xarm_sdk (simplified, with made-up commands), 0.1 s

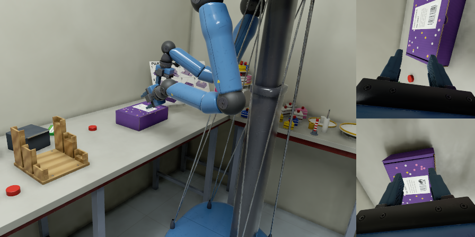R 490 -98 177, 14 0 -99, -99 -1 -14, 50. L 421 110 160, 80 -32 -50, -53 -1 -85, 50. Camera -442 1144 559, 51 -79 -34, -82 -56 6
right.set_servo_cartesian([490.1, -98.3, 177.4, -171.9, -0.2, -89.5])
right.set_gripper_position(451)
left.set_servo_cartesian([421.5, 110.2, 160.0, -120.8, -10.0, -105.5])
left.set_gripper_position(454)

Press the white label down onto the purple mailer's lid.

finish()
